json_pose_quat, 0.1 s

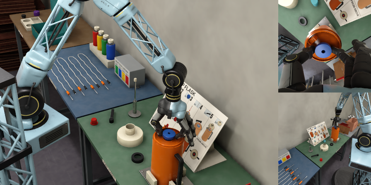R 443 -434 995, 0 0 -100, 46 -89 0, 46, tips 0 -40 175, 30 94 177, 0 29 177, -30 94 177. Camera -548 -1133 1957, 63 56 -54, 67 -74 2
{"arm": {"position": [0.443, -0.434, 0.995], "rotation": [0.001, 0.971, 0.238, 0.001], "gripper": 0.046, "thumb": [0.000, -0.040, 0.175], "index": [0.030, 0.094, 0.177], "middle": [0.000, 0.029, 0.177], "ring": [-0.030, 0.094, 0.177]}}

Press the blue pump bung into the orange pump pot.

{"arm": {"position": [0.443, -0.434, 0.997], "rotation": [0.004, 0.972, 0.236, 0.000], "gripper": 0.047, "index": [0.030, 0.095, 0.177], "middle": [0.000, 0.030, 0.177]}}
